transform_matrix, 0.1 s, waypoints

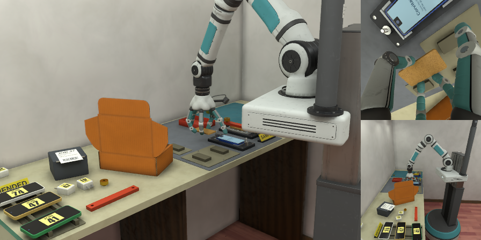R 515 -157 77, 0 0 -100, 20 98 0, 49, tips 0 -32 146, 94 -30 143, 19 26 146, -19 27 146, -94 -30 142. Base. Camera -323 1235 600, 54 -79 -28, -83 -56 -3
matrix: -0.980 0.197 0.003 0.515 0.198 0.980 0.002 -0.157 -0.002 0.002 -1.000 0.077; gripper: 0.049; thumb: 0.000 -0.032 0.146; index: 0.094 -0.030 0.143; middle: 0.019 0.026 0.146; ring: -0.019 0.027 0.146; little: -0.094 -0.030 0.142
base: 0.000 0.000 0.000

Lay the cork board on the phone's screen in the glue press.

matrix: -0.983 0.186 -0.002 0.446 0.186 0.983 -0.004 -0.232 0.001 -0.005 -1.000 0.077; gripper: 0.034; thumb: 0.000 -0.027 0.144; index: 0.094 -0.031 0.143; middle: 0.017 0.023 0.145; ring: -0.018 0.023 0.145; little: -0.094 -0.030 0.143
base: 0.001 0.000 0.000
